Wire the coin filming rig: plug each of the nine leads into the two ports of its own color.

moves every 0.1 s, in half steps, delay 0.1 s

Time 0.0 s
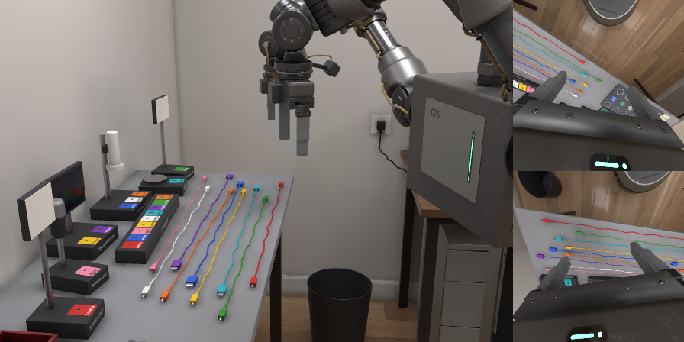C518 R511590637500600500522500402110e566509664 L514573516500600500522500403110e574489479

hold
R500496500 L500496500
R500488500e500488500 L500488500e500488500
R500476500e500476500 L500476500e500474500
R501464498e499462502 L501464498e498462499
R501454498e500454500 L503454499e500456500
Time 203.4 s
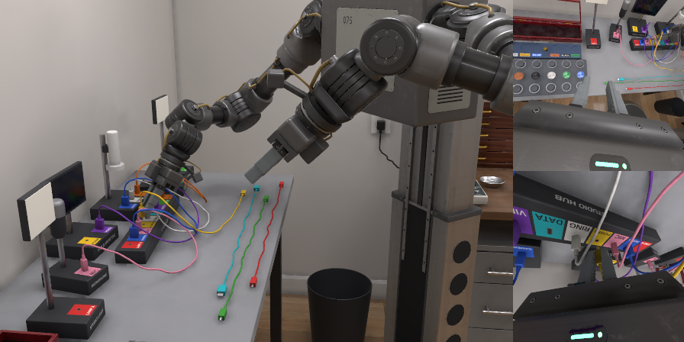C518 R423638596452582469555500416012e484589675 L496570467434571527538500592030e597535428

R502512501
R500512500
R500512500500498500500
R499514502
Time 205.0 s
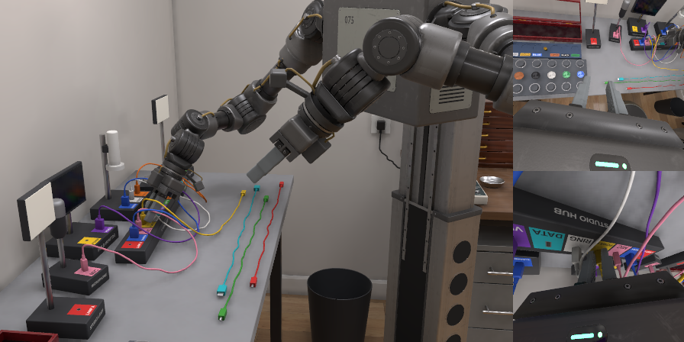C518 R423643596451581468555501417012e487591676 L496571467434570527538500592030e597535428

hold
hold
hold
R498504499501500498510
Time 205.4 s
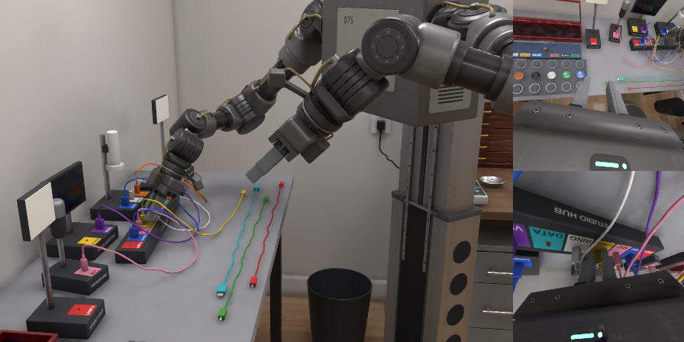C518 R423643596452581468556500417012e487591676 L496570467434570527538500592030e597535428

R498504499501500498508
hold
hold
R503494504
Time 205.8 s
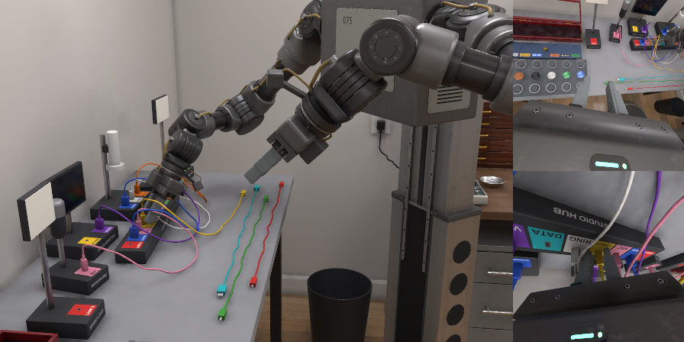C518 R423643596452582468555500417019e487591676 L496571467434571527538500592030e597535428

R510480507
R522460515
R537434524
R545414530498500504500
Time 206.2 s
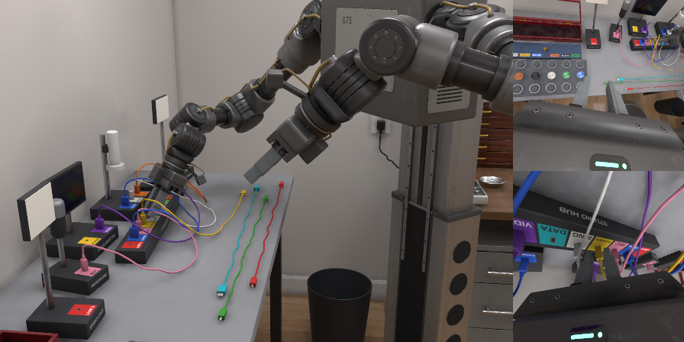C518 R427636598452582468555500417020e486588679 L495571467435571527538500592030e597535428

R546404533493500510500 L502500501
R543404530488500516500
R537400524486500520500
R529406518489500519500
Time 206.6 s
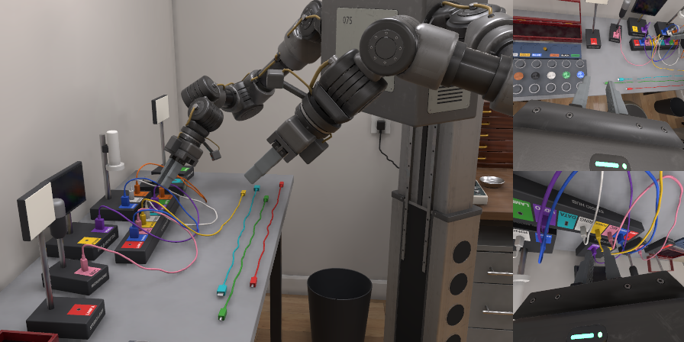C518 R435619604446576464555500417020e487583687 L496571467435571527538500592030e597535428

R519424511491500514500
R510448507494500508500
R505474503
hold
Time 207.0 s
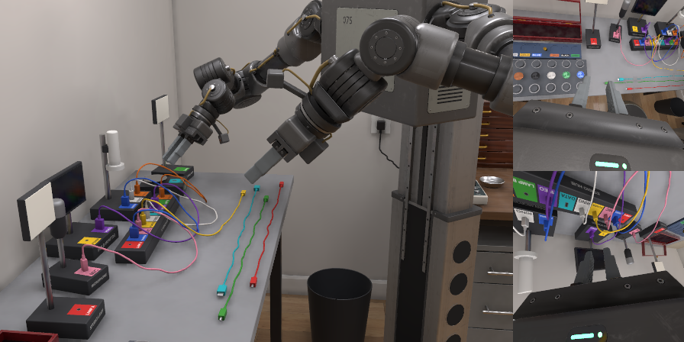C518 R439606606439569460555500417020e486575694 L496571467434571527538500592030e597535428

hold
hold
R500500500 B500500498
B500500493
B500500484
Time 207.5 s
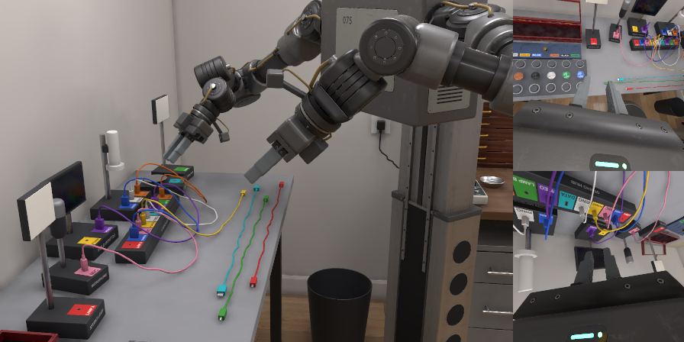C518 R439605606439569460555500417020e485574695 L495571467435571527538500592030e597535428

B500500474
R498500504 L498500504 B500500465
B500500457
R501500503 B500500449
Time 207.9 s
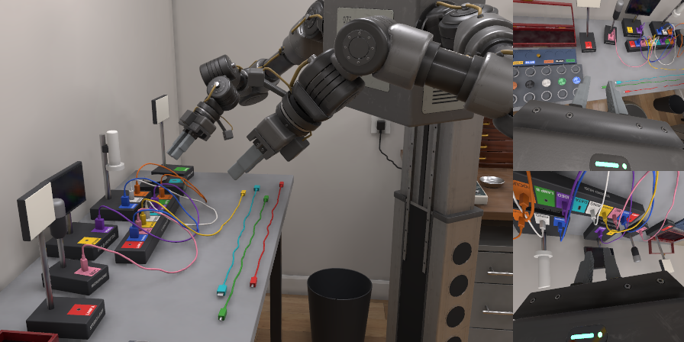C518 R441605619436569465548500412020e497574705 L486571475437570533546500589030e580535428

L499500502 B500500442
R502500501 B500500435
R501500503 B500500431
L499498502 B500500425
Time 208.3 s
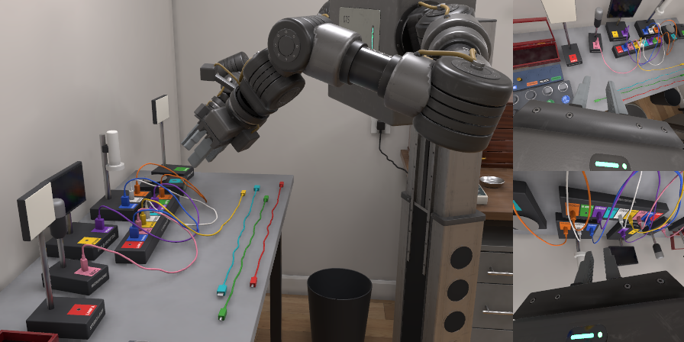C518 R447605641432569475534500406020e513574716 L470571492443571542559500581030e559535430

B500500421
B500500419
B500500417
B500500416
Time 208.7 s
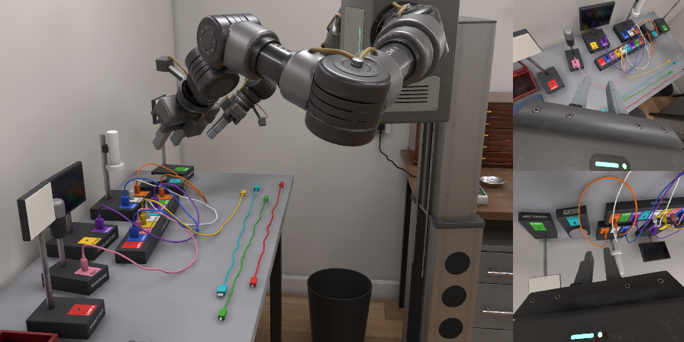C518 R463605671428569492512500401020e545574729 L451571522454571554576500565030e523535441

B500500417
B500500418
B500500421
B500500424
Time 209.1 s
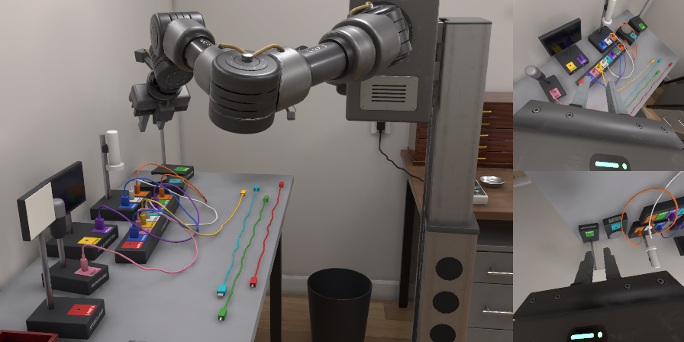C518 R487605699428569509487500401020e581574735 L439571557468571563589500545030e489535461

B500500428
B500500434
B500500440
B500500446
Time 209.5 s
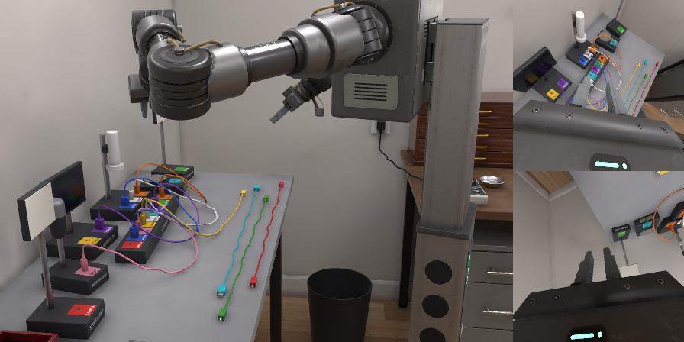C518 R516605719432569526464500407020e619574732 L436571593484571569597500522030e460535490

B500500454
R498500499 L501500498 B500500464
B500500471
B500500480
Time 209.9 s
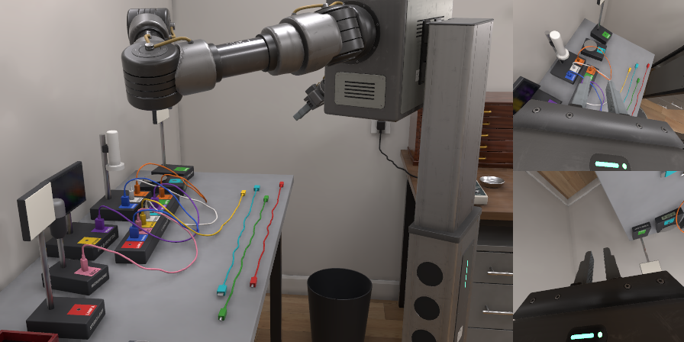C518 R534605727436569535453500412020e635574727 L438570612493571570600500510030e449535505

L497500496 B500500490
R498498499 L498500495
hold
hold
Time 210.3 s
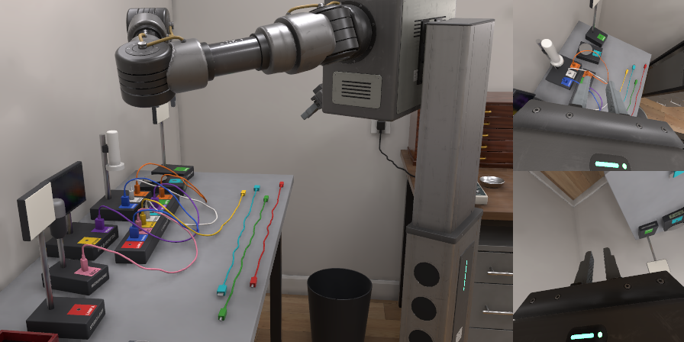C518 R537605729437569536450500413020e637574726 L438571616495571571600500507030e448535507

L500500500
hold
hold
R496492498509488495500
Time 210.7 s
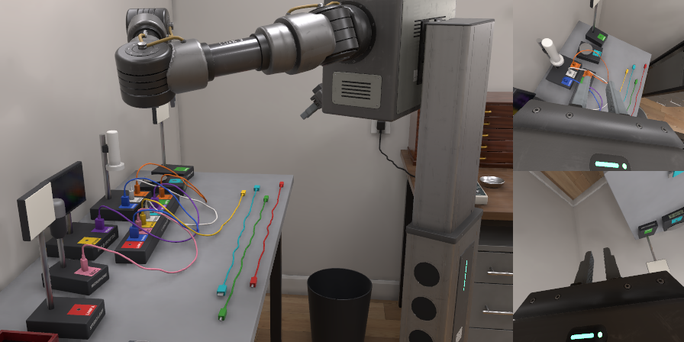C518 R537605728437569536450500413020e637574726 L438571615495571571600500507030e448535507

R488484497519472489500e486472520
R482474496532452480500e480456533
R480468495543438474500e479444539
R480466495549428472500e480452533
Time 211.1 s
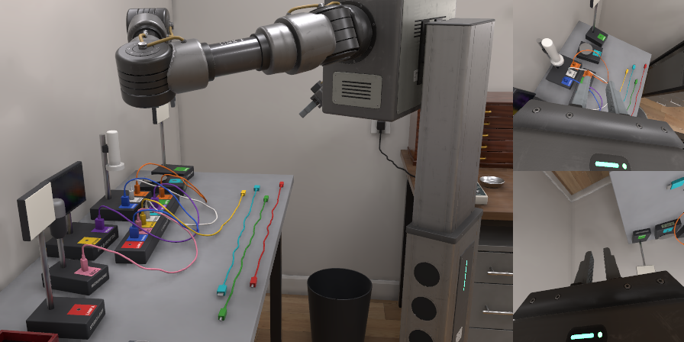C518 R535602728436569533466514407020e635570730 L438571615495571571600500507030e448535507

R480468495550424473500e483456527 L504502502500500500503
R481472493551426478500 L514510513
R483472494552426478500e490470517 L528522529502502501500
R485474495552424480500e492464516 L548542552503504499500
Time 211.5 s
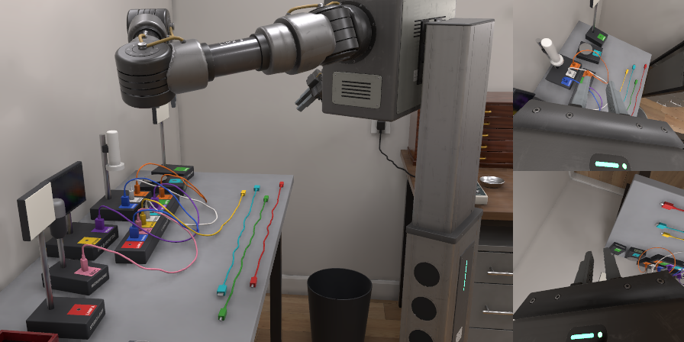C518 R531596726433571524525551418020e630560736 L439572617495570571600500507033e448537509

R484474497552424483500e494470513 L564556570504506500500
R483476494552424485500e493482510 L571562578507508499500
R485476495553424487500 L575562580507508499500
R485474495553424490500 L574564577507508499500
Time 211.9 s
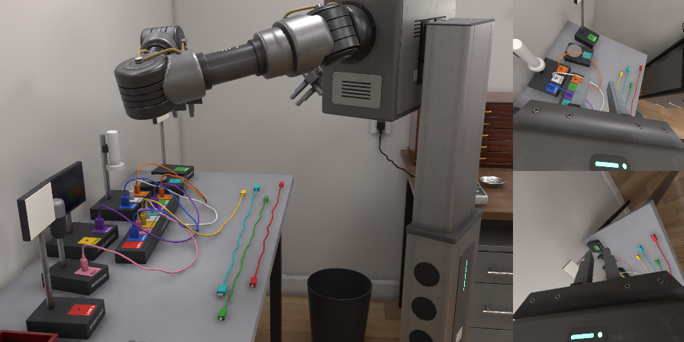C518 R528591726432572515561566457020e629556738 L450581629498568573600500503033e446544518

R486474493554424493500 L574562577507508499500
R486474493554424495500 L574562577508508502500
R484474492555424495500 L573564579509508500500
R483474494555424497500 L570570576509508500500
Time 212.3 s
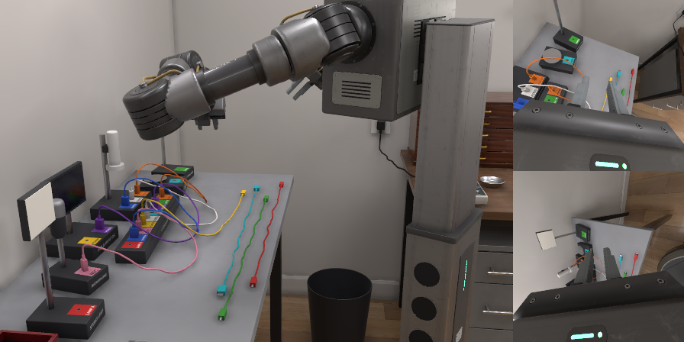C518 R524585724431572505571566526020e627553739 L467595646503564576600500497033e448562536

R483474494555422500500e489472510 L563576572509508500500
R485472495555422502500e495468511 L554588563508508502500
R485470495555424506500 L542598556506508501500
R484468492554426508500 L532606549506506501500
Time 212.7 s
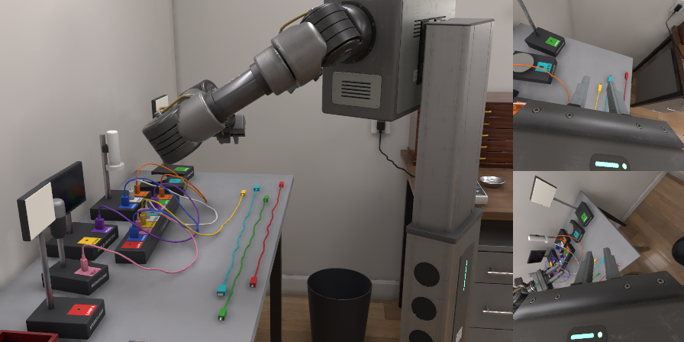C518 R521580723431572495542545579020e624548741 L479612660507560579600500491033e457578545

R483468494553426510500 L522610542507506499500
R482468496548432510500 L514606531
R485472495542442509500 L507592523
R487476494532456507500e488480507 L503570517502500501500
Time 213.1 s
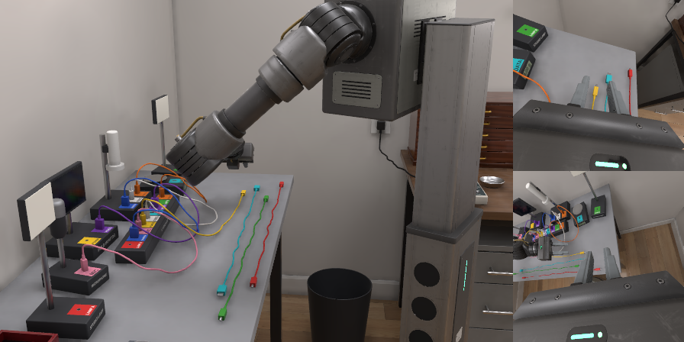C518 R518575722431571487500518598020e621546742 L483630668510558581599499488033e465587549

R493482497522470506500e495474506 L499546511
R496490498512484503500e500480504 L499524502
L500508500
hold
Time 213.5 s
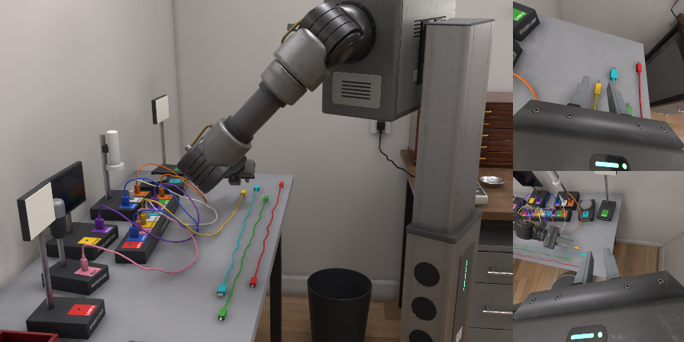C518 R516571722431571483476500597020e620542743 L484641670510557581599500487033e469592551

R500498500
hold
hold
L504508502500500500488
L506518505500502500500
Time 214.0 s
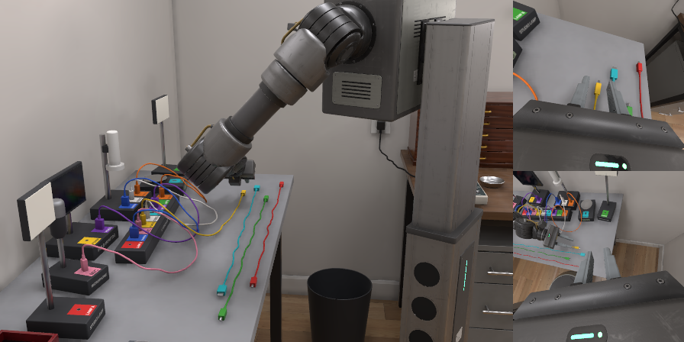C518 R516571722431571483476500597020e620542743 L484642670510557581599500488033e469592551

L510530507
L507534508499504502500
L507536508
L503530508
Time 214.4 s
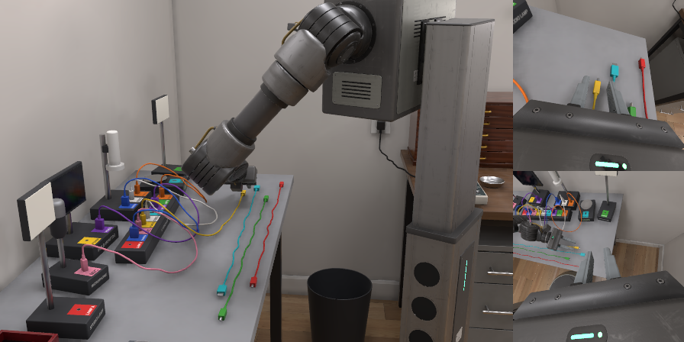C518 R516571722431571483476500597020e620542743 L485648672512558581599501485033e471594554

L502524505
L499516502
hold
L500502500
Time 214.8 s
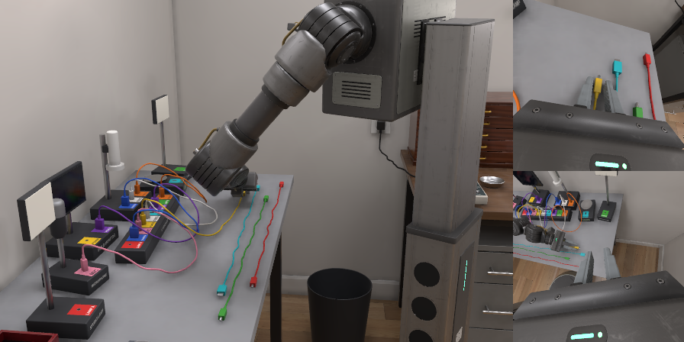C518 R516571722431571483476500597020e620542743 L485652673512558581599501485021e473595556

R500500500
L500500500500500500479
hold
hold
hold
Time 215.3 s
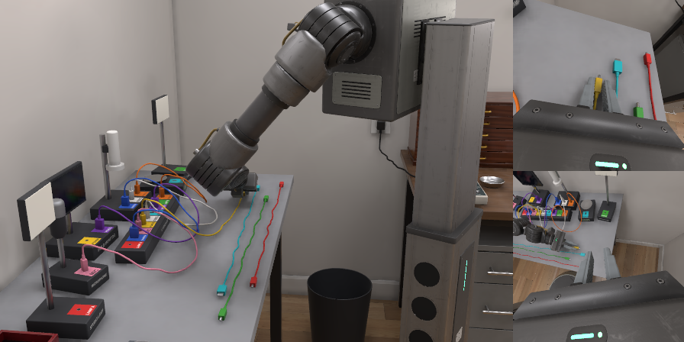C518 R516571722431571483476500597020e620542743 L485652673512558581599501485012e473595556

hold
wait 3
L500476500
L500448500501498498500
L494410495500486487500
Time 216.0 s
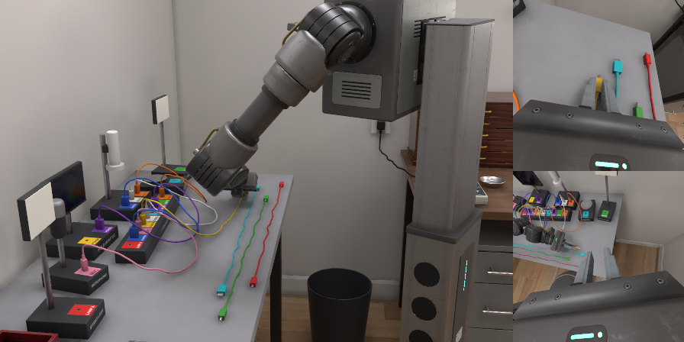C518 R516571722431571483476500597020e620542743 L485649673511557581599501486012e471594555

L486392487499472473500
L465390466501460461500
L445406443502452454500
L432424430504448449500
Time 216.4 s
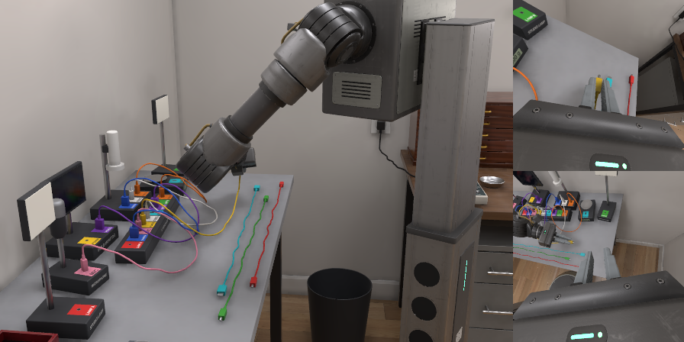C518 R516571722431571483476500597020e620542743 L483631670507556582599485502012e468591550

L431440427507448448500
L431452427508448446500
L433458431509448444500
L434462433510448443500
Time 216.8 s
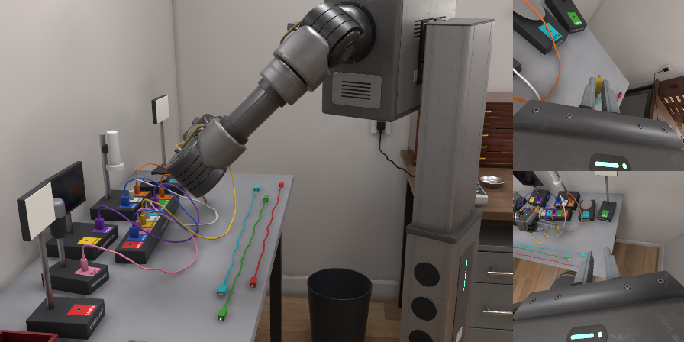C518 R516571722431571483476500597020e620542743 L467617654495552585577448537012e465587529

L435466431510448443500
L435468431510448443500
L437472432511448441500
L439476433511446441500
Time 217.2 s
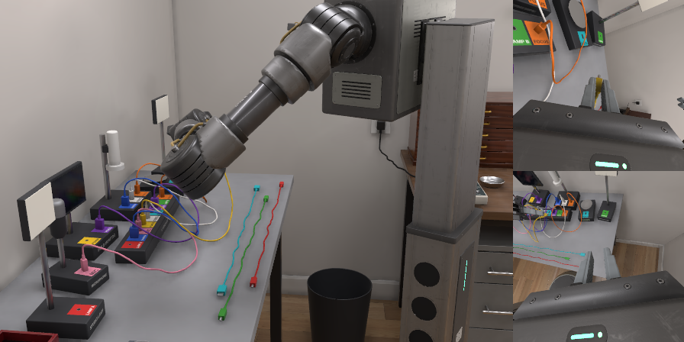C518 R516571722431571483476500597020e620542743 L456611642486551585540424552012e465583519

L440478431511446441500
L440480431512446442500
L440484431512446442500
L439488429512444442500e494454453
